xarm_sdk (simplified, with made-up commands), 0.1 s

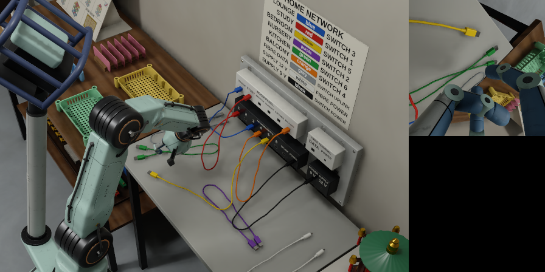R 358 217 134, -13 50 -85, -21 83 52, 31, tips 0 28 102, 19 10 147, -18 10 147. Base. Camera -269 -919 1465, 40 59 -70, 83 -56 1
arm.set_servo_cartesian([358.2, 217.1, 133.9, 148.5, -0.4, -165.7])
arm.set_gripper_position(186)
arm.move_thumb(0.0, 28.5, 102.0)
arm.move_index(18.5, 10.2, 147.0)
arm.move_middle(-18.1, 10.4, 146.6)
base.move(0.0, 0.0, 0.0)

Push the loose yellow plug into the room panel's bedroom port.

arm.set_servo_cartesian([337.4, 228.2, 90.6, 148.2, -0.3, -158.9])
arm.set_gripper_position(185)
arm.move_thumb(0.0, 28.5, 101.9)
arm.move_index(18.4, 10.1, 147.0)
arm.move_middle(-18.3, 10.4, 146.4)
base.move(0.1, 0.0, 0.0)
